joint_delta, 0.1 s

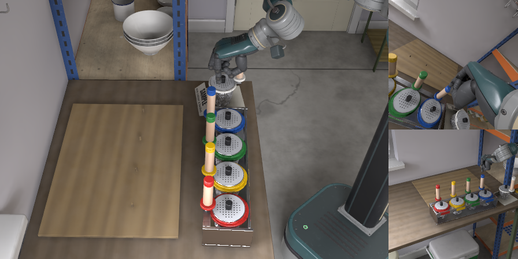R joints 105 70 -105 132 45 -95 105, 487 -290 249, 19 -10 -98, 71 -67 21, 0, tips 21 44 80, 17 50 125, 6 44 75, -10 40 66, -23 38 60. Torso joints 772. Base. Camera 1140 371 1047, -44 -52 -73, -77 64 1

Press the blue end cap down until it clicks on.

R510416532521557422559500t500500500i500498500m500500500r500500500l500500501 T503 B500500500
